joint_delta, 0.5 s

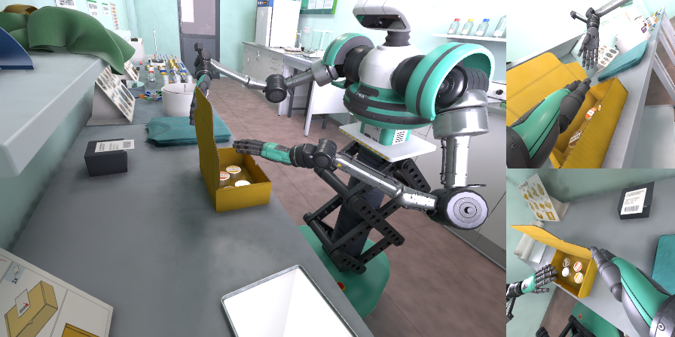R joints 58 33 -14 67 85 -103 30, 555 -218 978, -54 72 -43, 80 30 -52, 30, tips 56 104 75, 27 144 97, 4 153 102, -18 145 97, -40 123 85. L joints 13 33 -27 123 44 -40 -12, 470 28 850, 35 -37 -86, -58 64 -51, 30, tips 55 -104 75, 27 -144 97, 4 -153 102, -18 -145 97, -40 -123 85. Torso joints 224. Base. Camera 733 662 1244, -31 -81 -50, -95 32 7

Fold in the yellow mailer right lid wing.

R538483483440486502475499t500500500i500500500m500500500r500500500l500500500 L476500465427521591436499t500500500i500500500m500500501r500500500l500500500 B500500500
